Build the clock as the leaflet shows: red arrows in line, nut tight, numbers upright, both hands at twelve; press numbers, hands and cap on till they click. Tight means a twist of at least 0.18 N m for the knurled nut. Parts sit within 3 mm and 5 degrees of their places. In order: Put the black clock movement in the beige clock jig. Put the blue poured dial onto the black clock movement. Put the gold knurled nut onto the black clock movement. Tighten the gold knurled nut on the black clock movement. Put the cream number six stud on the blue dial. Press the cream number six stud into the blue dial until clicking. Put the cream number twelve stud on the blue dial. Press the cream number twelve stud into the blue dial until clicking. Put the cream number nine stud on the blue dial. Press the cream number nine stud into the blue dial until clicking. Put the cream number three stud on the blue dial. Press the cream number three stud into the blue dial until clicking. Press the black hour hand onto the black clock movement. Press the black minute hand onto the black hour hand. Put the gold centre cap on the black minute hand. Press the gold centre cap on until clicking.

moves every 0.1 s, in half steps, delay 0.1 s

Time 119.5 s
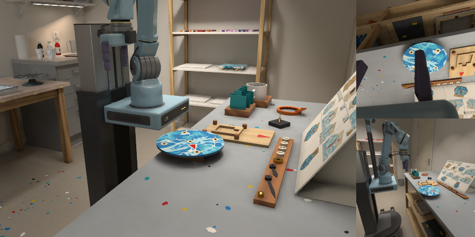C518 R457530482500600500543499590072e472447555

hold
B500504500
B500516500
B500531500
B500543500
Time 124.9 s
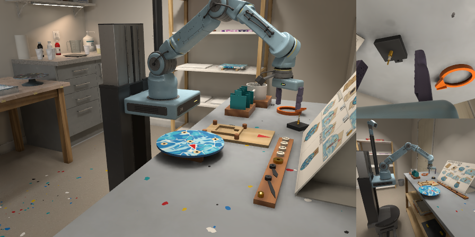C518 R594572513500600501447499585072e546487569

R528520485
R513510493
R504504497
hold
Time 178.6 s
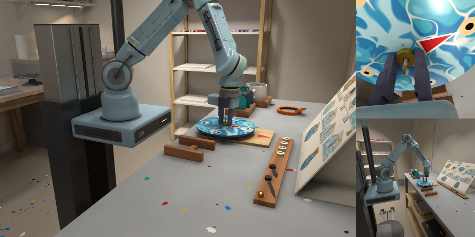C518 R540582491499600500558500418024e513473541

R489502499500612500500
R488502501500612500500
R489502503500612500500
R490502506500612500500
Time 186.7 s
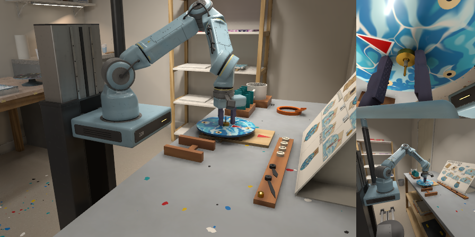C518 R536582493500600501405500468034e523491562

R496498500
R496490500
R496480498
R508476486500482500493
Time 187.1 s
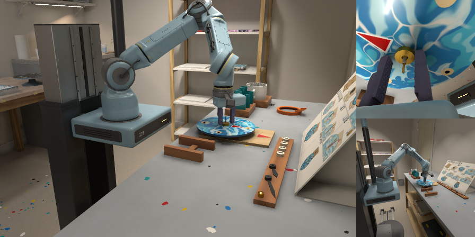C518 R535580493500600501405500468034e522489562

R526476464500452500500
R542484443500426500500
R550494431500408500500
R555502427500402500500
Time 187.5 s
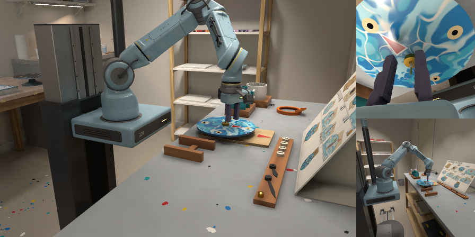C518 R543577482499600501434500425027e522484548

R555504427500404500500
R555504427500402500500
R554504429501402498500
R555504427501400498500
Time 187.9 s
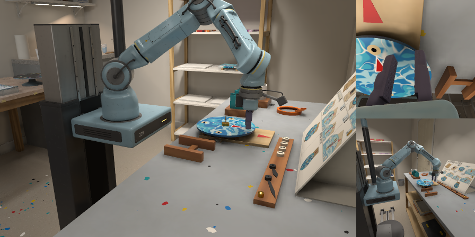C518 R556577466499600501503501400027e523486528

R552504428500404500500
R554504429500404500500
R555504427499402497500
R549506433499412497500
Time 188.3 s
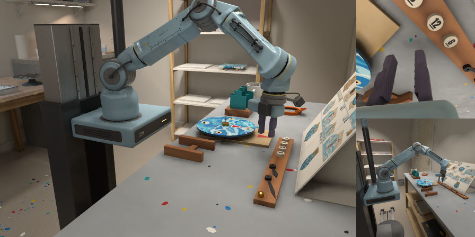C518 R568578450499600501569501428027e523493508

R538510450500430500500
R524512472500456500500
R510506490
hold
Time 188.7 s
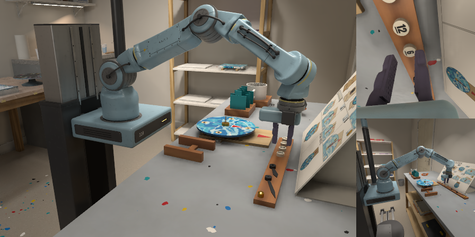C518 R573580443500600501590501457027e523500499

R500500500
R500500500500500500500
hold
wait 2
R496518491
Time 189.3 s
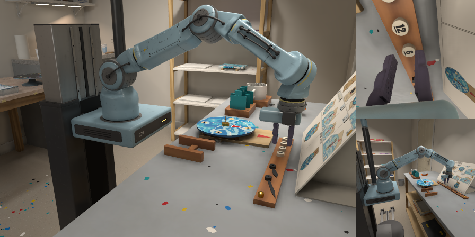C518 R573580443500600501590501457027e523499499

R492534482
R494534486
R497524496
R496514503
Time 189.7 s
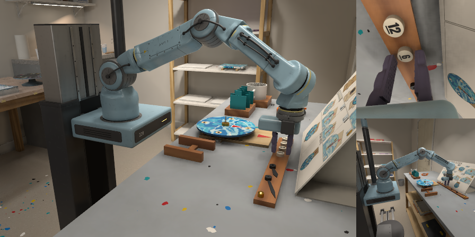C518 R572587440500600501590500457027e523503497

R495510502
hold
hold
R500500500500500500474
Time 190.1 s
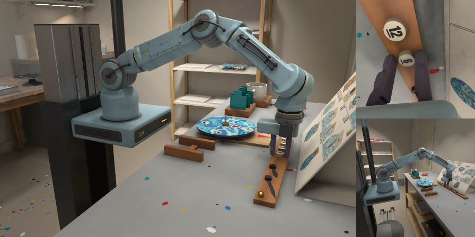C518 R572588441500600501590500457027e523503497

hold
hold
hold
hold
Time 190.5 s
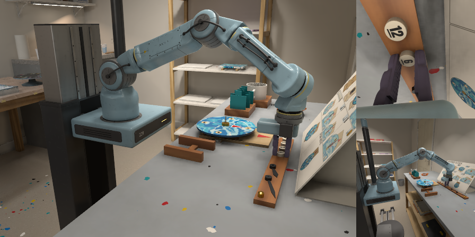C518 R572588441500600501590501457019e523503497

hold
R500498500
R500482500
R497466505
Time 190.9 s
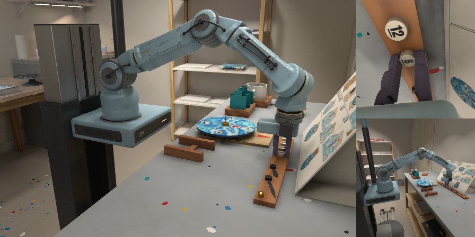C518 R572586441500600501590501457019e523502497

R480462525
R460470549
R449478566e481428560
R443490574
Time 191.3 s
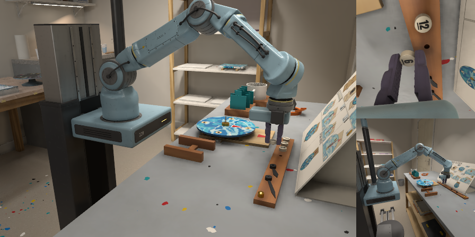C518 R564580450500600500590500457019e520489506

R440494579
R438494578
R438494578500498500500
R438494578
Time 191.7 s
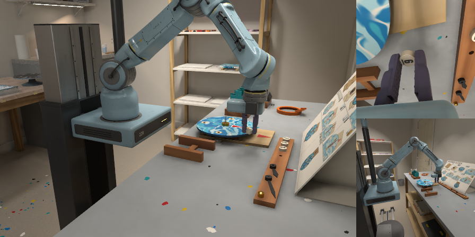C518 R551578467500600500590500457019e513475518

R438494578
R440494579
R440494579
R440494579
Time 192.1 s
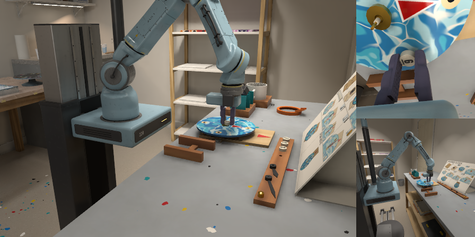C518 R537577484500600500591500457019e503465527

R439494576
R441496573
R457508556
R472518535501498503500
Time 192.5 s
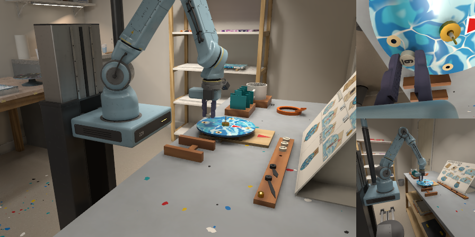C518 R524577499500600500591500457019e495458534

R488514514
R497504505
hold
hold
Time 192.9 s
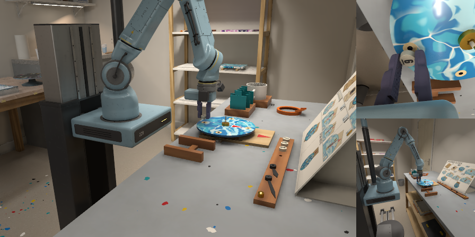C518 R523579501499600500591501458019e495458535

R501500498
hold
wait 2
R500510500
R502516501
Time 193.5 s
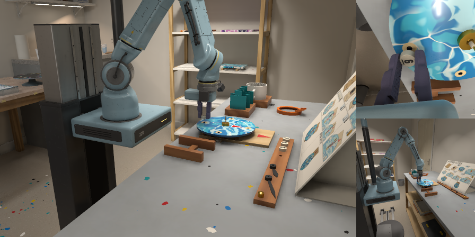C518 R523579501499600500591501458019e496459534

R502516501
R500512500
R500508500
R500506500
